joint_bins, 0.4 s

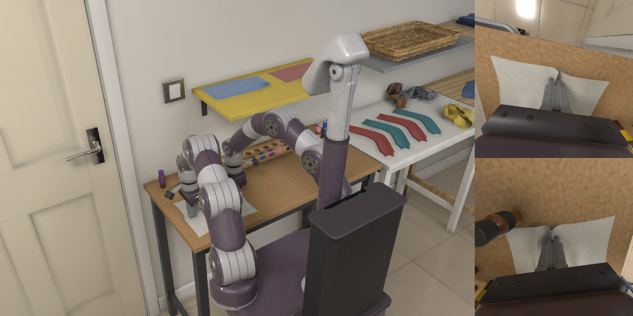R joints -12 34 22 80 0 44 -79, 503 -96 13, 0 0 -100, -100 -1 0, 2. L joints -13 33 27 76 0 45 -76, 505 85 13, 0 0 -100, 100 0 0, 2. Torso joints 576. Base. Camera -603 591 1027, 71 -45 -54, -55 -84 -2

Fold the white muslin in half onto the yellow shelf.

126 111 135 144 124 107 134 0 126 111 135 143 124 109 133 1 128 128 128 128
